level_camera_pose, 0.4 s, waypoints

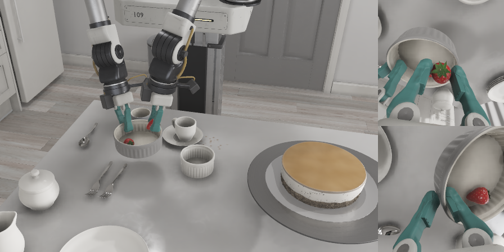R -159 584 919, 21 93 -29, 56 -36 -75, 6. L -78 530 856, -20 98 -4, 19 0 -98, 23. Camera 676, 1 53 85, 100 -1 0
R460646480521593471556464425006 L481633464480598496519500402023

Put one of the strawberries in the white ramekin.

R460646480522593471556464426000 L502638465472596498510500401018
